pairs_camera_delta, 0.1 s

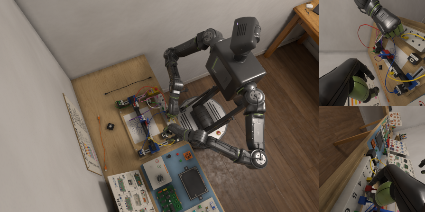R 54 64 1442, -54 53 66, 39 85 -36, 4, tips 14 34 124, 17 60 126, 7 45 63, -10 43 55, -22 42 51. L 40 168 1218, -63 53 56, 42 85 -33, 10, tips 15 -29 124, 15 -65 126, 7 -44 75, -10 -40 66, -21 -39 60. Base. Camera 1424, 3 -38 -92

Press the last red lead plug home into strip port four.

R: position x=+0 y=+0 z=+3 rotation rx=+0.3 ry=+0.1 rz=+0.0 grip=-4 thumb thumb_x=+2 thumb_y=+13 thumb_z=-4 index index_x=+2 index_y=-15 index_z=-5 middle middle_x=+0 middle_y=+0 middle_z=+0 ring ring_x=+0 ring_y=+0 ring_z=+0 little little_x=+1 little_y=-1 little_z=+1 | L: position x=+0 y=+0 z=+0 grip=+1 thumb thumb_x=+0 thumb_y=+0 thumb_z=+0 index index_x=+0 index_y=+0 index_z=+0 middle middle_x=+0 middle_y=+0 middle_z=+0 ring ring_x=+0 ring_y=+0 ring_z=+0 little little_x=+0 little_y=+0 little_z=+0 | base forward=+0 left=+0 turn_left=+0.0
